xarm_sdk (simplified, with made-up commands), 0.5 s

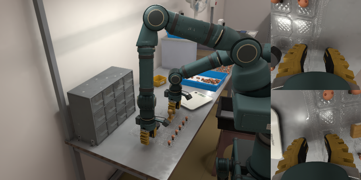R 188 467 33, 0 1 -100, -96 26 0, 38. L -87 542 35, 0 0 -100, -97 26 0, 38. Camera -941 292 741, 84 29 -45, 30 -95 -7
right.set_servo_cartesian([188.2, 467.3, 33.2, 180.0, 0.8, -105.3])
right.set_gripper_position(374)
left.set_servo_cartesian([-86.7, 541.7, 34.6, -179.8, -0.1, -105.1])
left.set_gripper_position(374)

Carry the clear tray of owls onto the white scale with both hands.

right.set_servo_cartesian([187.9, 467.6, 19.2, 180.0, 0.8, -105.3])
right.set_gripper_position(360)
left.set_servo_cartesian([-86.3, 541.2, 20.6, -179.9, 0.0, -105.1])
left.set_gripper_position(359)
